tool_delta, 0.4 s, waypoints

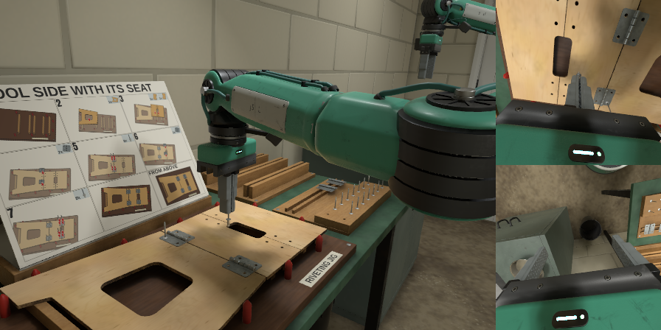R 580 18 1205, 0 100 0, -59 0 -81, 110. L -29 255 616, 1 100 0, -59 1 -81, 1. Base. Camera 338, 1 27 96, 100 -4 0

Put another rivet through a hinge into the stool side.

R500500500 L460576501499499500499 B500500500
